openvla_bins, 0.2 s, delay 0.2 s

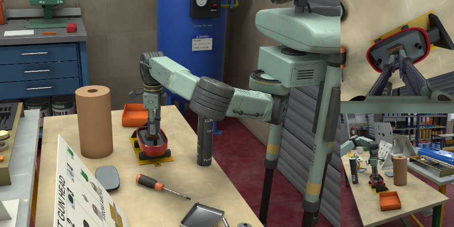R -60 56 1383, -1 92 39, 16 -38 91, 7. Base. Camera 690, 1 -92 -39

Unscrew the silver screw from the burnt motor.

127 127 129 129 68 102 13 128 128 128
